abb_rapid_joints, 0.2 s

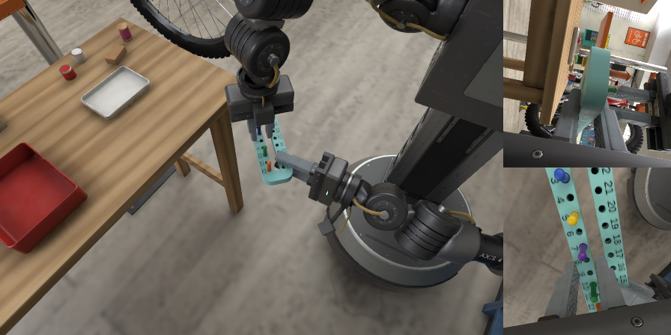R joints -23 126 23 132 -63 22 110, 370 -417 99, 0 2 -100, -66 75 1, 20. L joints 44 -13 -69 84 -20 -8 -49, 390 -359 65, 2 -100 0, -1 0 100, 16. Torso joints 573. Camera 700 -224 612, -42 -28 -86, -50 86 -4
T_ROB_R: MoveAbsJ [-22.6,126.1,23.3,131.8,-63.2,21.9,110.4], vmax, fine, tool0;
T_ROB_R: g_MoveTo 20.4;
T_ROB_L: MoveAbsJ [43.7,-13.2,-68.6,83.8,-20.3,-8.3,-49.1], vmax, fine, tool0;
T_ROB_L: g_MoveTo 15.8;
Set_torso [573.5];

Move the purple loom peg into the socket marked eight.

T_ROB_R: MoveAbsJ [-19.8,124.1,21.4,133.0,-65.1,21.9,109.0], vmax, fine, tool0;
T_ROB_L: MoveAbsJ [43.6,-13.2,-68.5,83.8,-20.3,-8.1,-49.1], vmax, fine, tool0;
T_ROB_L: g_MoveTo 0.0;
